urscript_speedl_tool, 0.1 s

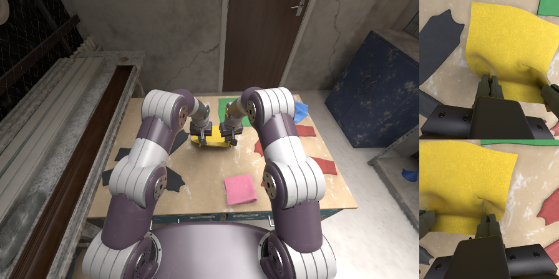R 89 687 537, -4 99 15, 98 0 21, 5. L -36 690 540, 1 99 16, 100 0 -4, 7. Base. Head 0 52. Camera 1598, 0 79 61, 100 0 0

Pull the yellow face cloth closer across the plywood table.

speedl(in_tool([-0.120, -0.026, 0.075, 0.02, -0.26, 0.01]), a=5) # right
rq_move(245) # right
speedl(in_tool([-0.122, 0.008, 0.078, 0.08, -0.15, 0.00]), a=5) # left
rq_move(237) # left
set_base([0.000, 0.000, 0.00])
set_head([0.00, 0.00])
